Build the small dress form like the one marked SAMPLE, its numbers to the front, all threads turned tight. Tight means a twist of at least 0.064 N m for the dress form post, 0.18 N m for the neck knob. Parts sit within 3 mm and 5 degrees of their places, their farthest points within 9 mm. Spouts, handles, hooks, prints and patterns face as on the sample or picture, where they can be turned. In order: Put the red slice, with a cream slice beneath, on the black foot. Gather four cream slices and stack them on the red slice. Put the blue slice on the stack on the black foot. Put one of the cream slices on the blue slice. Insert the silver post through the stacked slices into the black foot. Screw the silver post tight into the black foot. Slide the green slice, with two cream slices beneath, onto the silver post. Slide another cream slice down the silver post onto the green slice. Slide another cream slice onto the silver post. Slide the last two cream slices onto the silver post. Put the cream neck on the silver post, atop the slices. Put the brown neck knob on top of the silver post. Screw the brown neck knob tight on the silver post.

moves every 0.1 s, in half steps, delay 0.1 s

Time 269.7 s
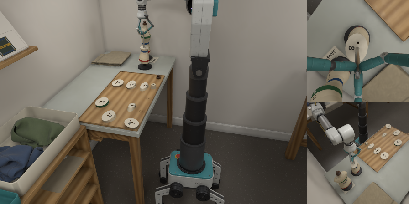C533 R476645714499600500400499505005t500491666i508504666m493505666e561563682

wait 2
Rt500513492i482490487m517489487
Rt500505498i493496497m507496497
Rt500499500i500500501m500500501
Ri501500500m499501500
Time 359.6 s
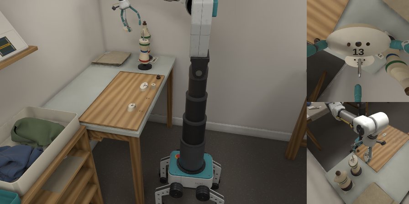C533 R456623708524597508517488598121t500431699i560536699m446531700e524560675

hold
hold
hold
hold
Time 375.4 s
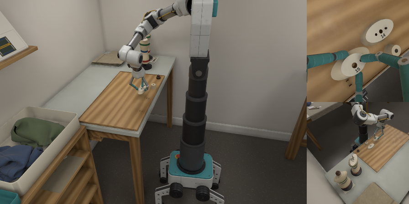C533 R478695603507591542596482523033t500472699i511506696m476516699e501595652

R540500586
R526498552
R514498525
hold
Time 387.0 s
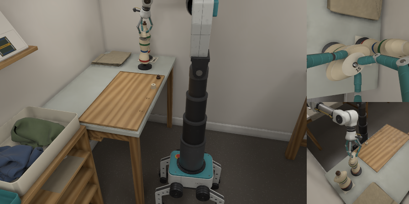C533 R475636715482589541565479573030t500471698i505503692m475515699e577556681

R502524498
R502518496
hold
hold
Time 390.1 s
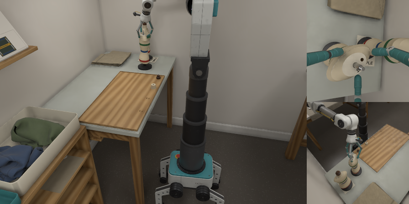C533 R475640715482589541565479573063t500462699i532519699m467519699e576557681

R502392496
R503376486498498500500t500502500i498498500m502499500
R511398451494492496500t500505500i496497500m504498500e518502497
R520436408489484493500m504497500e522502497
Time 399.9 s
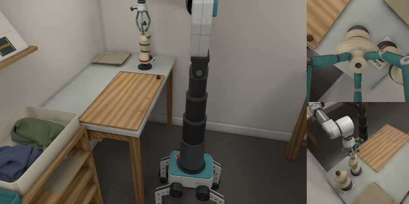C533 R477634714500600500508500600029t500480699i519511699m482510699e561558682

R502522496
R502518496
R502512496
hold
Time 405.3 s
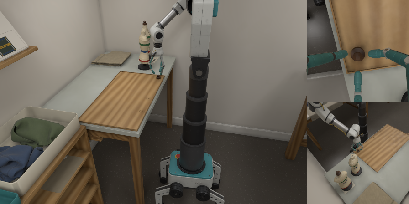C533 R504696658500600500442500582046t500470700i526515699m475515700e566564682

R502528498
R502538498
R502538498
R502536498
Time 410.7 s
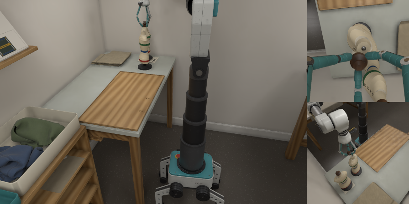C533 R479625715500600500436500577028t500482699i518511699m482511699e563557682

R481526485500500502500
R493518490
R500512494
R502510496
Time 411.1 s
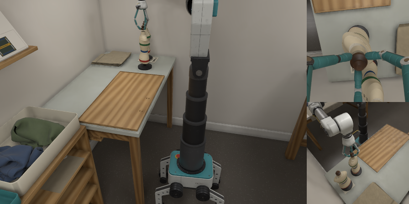C533 R477629714500600500436500577028t500482699i518511699m482511699e561557682

R502510496
R502510498
R502506498
R502506498
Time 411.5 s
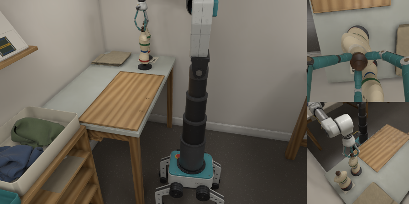C533 R477630714499600500436500577028t500482699i518511699m482511699e561558682

Rt500513497m522489492
hold
hold
R502498498
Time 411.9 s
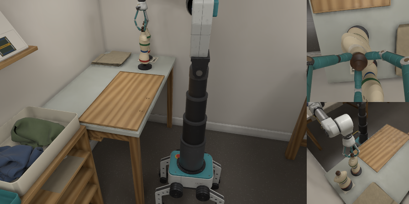C533 R476630714499600500436500577028t500482699i518511699m482511699e561558682

R502490498
R504490496
hold
R506494494
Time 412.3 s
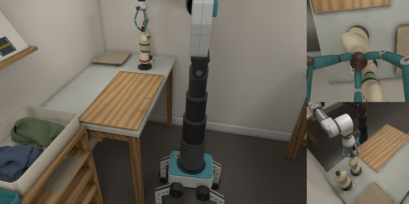C533 R477630714500600500436500577028t500481699i518511699m482511699e561558682

R504500496
R504506496
R502510496
hold
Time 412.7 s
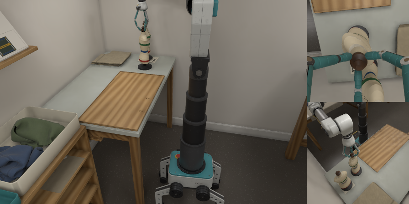C533 R477631714500600500436500577028t500481699i518511699m482511699e562558682

hold
R502500498
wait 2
R502500496500544500500t500515495i476489491m524489491
R502498496500588500500
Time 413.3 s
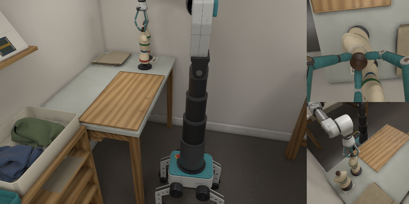C533 R477631714500600500437500578028t500481699i518511699m482511699e562558682

R502498496500622500500
R502498498500636500500
R502498498500640500500
R502498498500642500500i475489491m523487491
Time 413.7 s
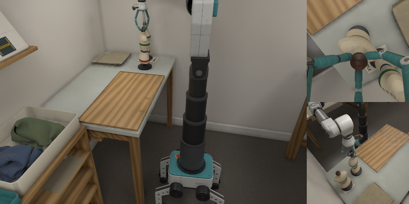C533 R477631714500600500497500600028t500482699i519511699m483512699e561558682

R502498498500642500500
R502498498500642500500
R504498498500642500500
R504498498500642500500
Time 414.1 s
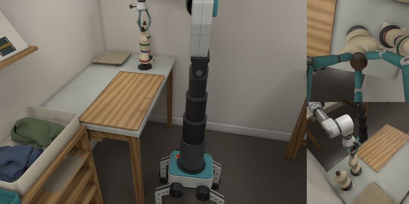C533 R476631714500600500569500572028t500481699i519511699m483511699e561558682

R504498498500642500500
R504498498500642500500
R504498496500642500500
R506498496500642500500
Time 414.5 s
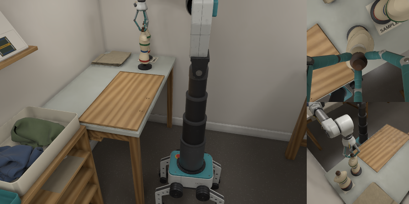C533 R476631714500600500600500501028t500481699i519511699m483511699e561558682

R506498496500642500500
R506498496500642500500i474490490
R504498496500642500500
R504498494500642500500
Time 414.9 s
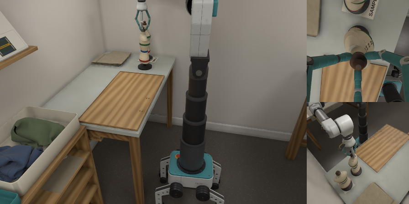C533 R477631714500600500570500429028t500481699i518510699m482510699e561558682

R504498494500642500500i476490491
R504498494500642500500
R504498494500642500500
R504498494500642500500
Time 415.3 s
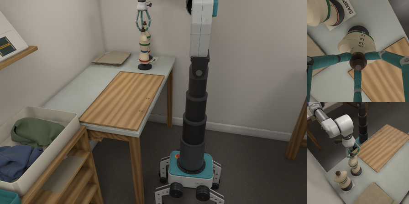C533 R477631714500600500498500400028t500481699i518511699m482510699e562558682

R502498494498642500500
R502498494498642500500
R502498494500642500500
R502498494500642500500
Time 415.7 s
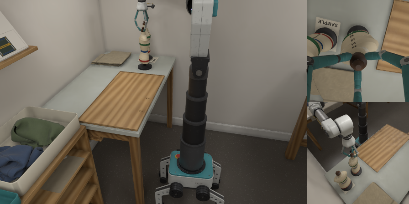C533 R477631714500600500427500432028t500481699i518511699m482510699e561559682

R502498494500640500500
R502498494500634502500
R502498496500598502500
Re494492500
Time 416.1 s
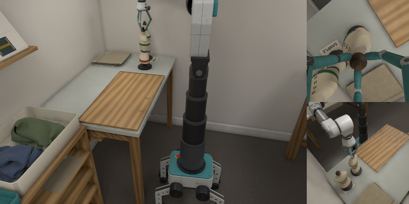C533 R477631714500600500400500502028t500481699i518511699m482510699e562559682

R502498496500522500500
hold
hold
Ri476489491m525489491
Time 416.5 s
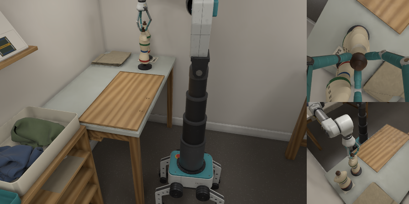C533 R477631714500600500402500517029t500481699i518511699m481511699e562559682

Rt500508498i488494496m513495496
Rt500499500i500500501m500499500
Ri501500500m499500500
Rt500498500i501501500m499500500
Rt500498500i501501500m499501500
Rt500498500i502501500m499501500
Rt500495500i504502500m496503500
Rt500495500
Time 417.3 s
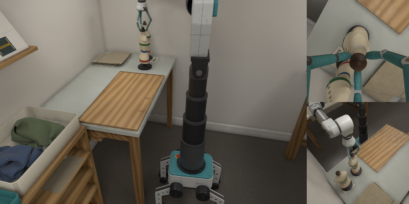C533 R477631714500600500402500517037t500476699i521513699m478512699e562559682

Rm498501500
hold
R502496498500476500500t500499500
R502496498500432500500
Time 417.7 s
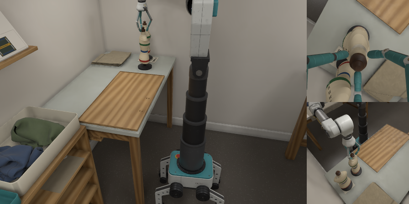C533 R477631714500600500401500515042t500472699i523514699m476514699e562559682

R502498496500390500500
R502498496500366500500
R502496496500358500500
R502496498500354500500
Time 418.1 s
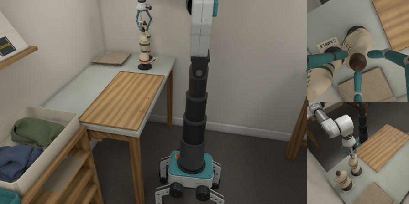C533 R477631714500600500413500451043t500472699i523514699m476514699e562559682

R502496496500354500500
R502496496502352500500i501500500
R502498496502352500500
R502496498502352500500
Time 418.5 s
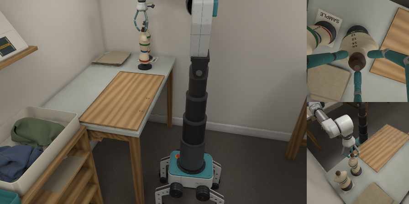C533 R477631714500600500478500403043t500472699i524514699m476514699e562559682

R502496498500352500500
R502496498500354500500
R502498496500354500500
R502498496500352500500
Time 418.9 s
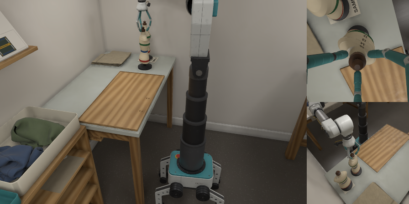C533 R477631714500600500556500417043t500472699i524514699m476514699e561559682

R502496496500352500500
R502496496502352500500
R502496496502352500500
R502496496500352500500
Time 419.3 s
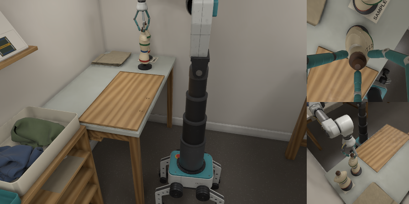C533 R477631714500600500599500486043t500472699i524514699m476514699e561559682

R502496498500354500500
R502498498500354500500
R502498498500354500500
R504496496500352500500
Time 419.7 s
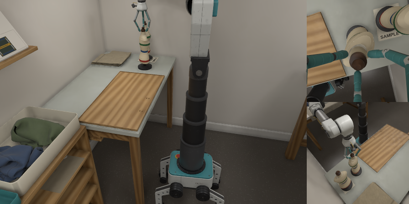C533 R477631714500600500577500563043t500472699i524514699m476514699e561560682

R502496496500352500500
R502496496500352500500
R502496498500352500500
R502498498500352500500
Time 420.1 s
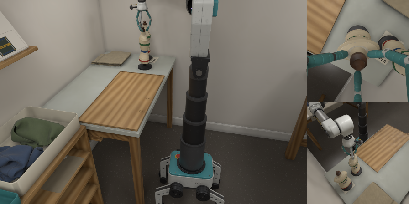C533 R477631714500600500505500600043t500472699i524514699m476514699e561560682

R502498496500352500500
R502498496500354500500
R502496496500378500500
R502496496500422500500
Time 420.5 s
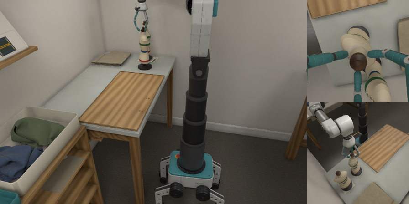C533 R477631714500600500432500573043t500472699i524514699m476514699e561560682

Re498494502
hold
R502496498t500505500i496498500m505498500
Rt500511500i491495500m510495500
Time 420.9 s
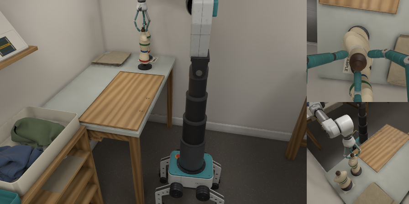C533 R477631714500600500421500561041t500473699i524514699m477513699e561560682

Rt500511500i490494500m510494500
Rt500510500i490494500m500499500
Rt500505498i493496497m508495497
Rt500510496i487492494m516491494
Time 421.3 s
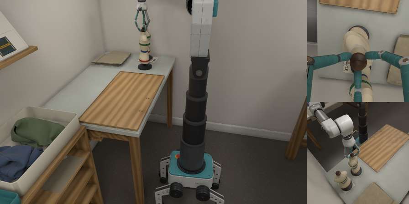C533 R477631714500600500421500561030t500480700i518511700m480512700e561560682

R502498498500524500500t500511495i485491493m519489493
R502496496500568500500m517490494
R502496496500608500500m515490494
R502496496500634500500
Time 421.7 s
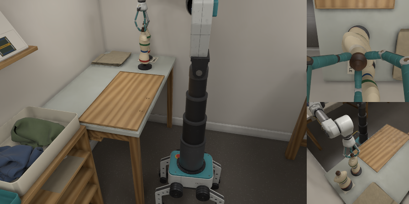C533 R477631714500600500435500576028t500480699i519510699m482511699e561560682

R502496496500642500500
R504496496500646500500
R504496496502648500500
R504496496502648500500
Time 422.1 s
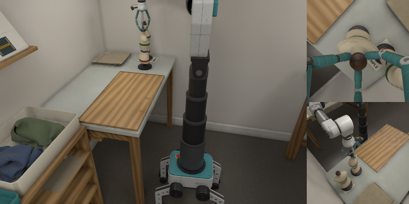C533 R477631714500600500519500598028t500480699i519510699m483511699e561560682

R502496496500648500500e498496502
R502496496500648502500
R504496498500648502500i483493495m514490495
R504496496500648500500
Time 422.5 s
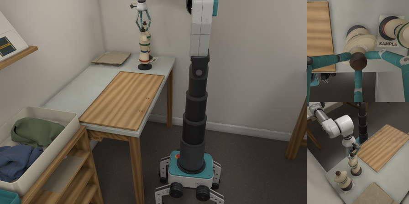C533 R477631714500600500585500552028t500480699i519510699m483511699e562559682

R504496496500648500500
R502496496500648500500t500513496i482493494
R504496496500646500500t500514496i480492493m517488494
R504496496500646500500t500516495i478490492m519487493
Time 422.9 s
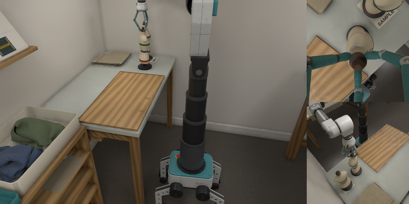C533 R477632714500600500598500483028t500480699i519510699m483510699e562559682

R504496496500648500500t500517495i477489492m521487492
R504496496500648500500
R504496496500648500500
R502496496500648500500
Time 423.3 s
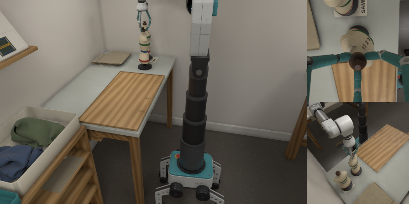C533 R477632714500600500545500411028t500480699i518510699m482510699e562559682

R502496496500648500500
R502496496500648500500
R504496496500648500500t500512497i486493495m515492495
R504496496500648500500
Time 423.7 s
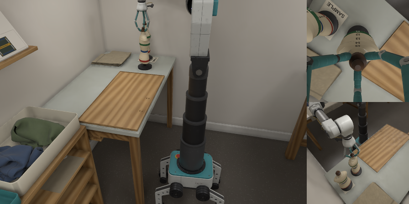C533 R477632714500600500464500407028t500480699i518511699m482510699e561559682

R502496496500646500500
R502496496500646500500m515491495
R502496494500648502500
R502496496500648502500
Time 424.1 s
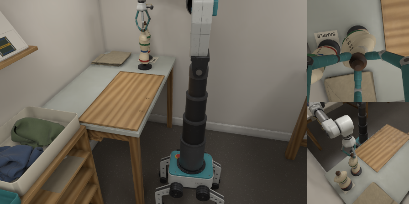C533 R477632714500600500407500463028t500480699i518511699m482510699e561559682

R502496496500624502500
R502496496500578500500
R502496496500538500500
hold
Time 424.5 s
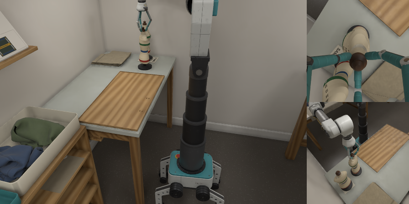C533 R477632714500600500401500516028t500480699i518511699m482511699e562559682

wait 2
Rt500508497i489494496m511493496
Rt500503499i496498499m504498499
Rt500499500i501500500m499500500
Rt500499500i501501500m499501500
Rt500498500i501501500m499501500
Rt500498500i502501500m498501500
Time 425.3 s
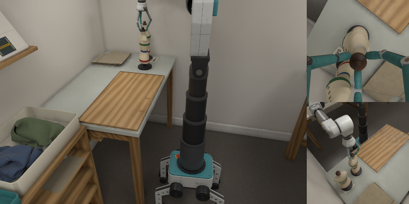C533 R477632714500600500402500517033t500477699i520512699m480512700e562559682

Rt500495500i504502500m496502500
hold
hold
hold
R502496496500492500500t500499501
